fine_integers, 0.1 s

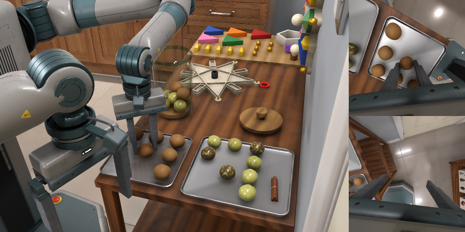R 605 -221 166, 0 0 -100, -27 -96 0, 128. L 500 105 31, 0 0 -100, -74 -67 0, 43. Base. Camera 925 -511 636, -39 73 -56, 90 44 -5
60507,-22119,16596,31097,-4348,-2,12800,49956,10549,3104,28713,-12746,38,4251,0,0,0

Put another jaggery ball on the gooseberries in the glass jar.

60515,-22141,16584,31095,-4347,0,12800,49922,10570,4718,28713,-12741,43,4004,0,12,4
